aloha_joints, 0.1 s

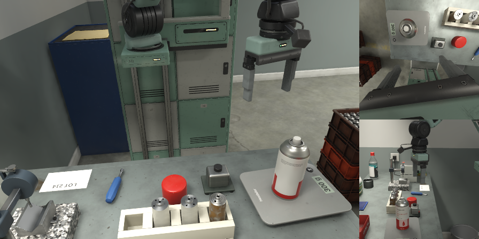R joints -29 36 4 89 -3 55 15, 692 171 1113, 0 0 -100, 33 -95 0, 100. Torso joints 792. Camera 1204 -66 1355, -86 5 -51, 9 100 -4
[-0.512, 0.623, 0.062, 1.560, -0.047, 0.957, 0.258, 0.91, 0.792]

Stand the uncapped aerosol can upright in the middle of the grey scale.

done
